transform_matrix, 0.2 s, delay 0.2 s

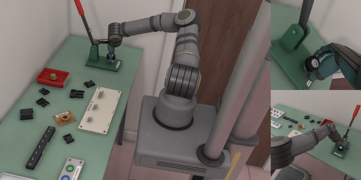R 355 -435 56, 0 0 -100, 11 -99 0, 51, tips 12 7 104, 18 71 106, 4 71 106. Base. Camera 198 792 827, 1 -79 -61, -99 -10 12
matrix: 0.993 0.114 -0.001 0.355 0.114 -0.993 0.002 -0.435 -0.001 -0.002 -1.000 0.056; gripper: 0.051; thumb: 0.012 0.007 0.104; index: 0.018 0.071 0.106; middle: 0.004 0.071 0.106
base: 0.000 0.000 0.000

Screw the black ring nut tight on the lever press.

matrix: 0.964 0.267 0.000 0.373 0.267 -0.964 0.003 -0.451 0.001 -0.003 -1.000 0.057; gripper: 0.054; thumb: 0.012 0.006 0.104; index: 0.018 0.073 0.106; middle: 0.004 0.072 0.106
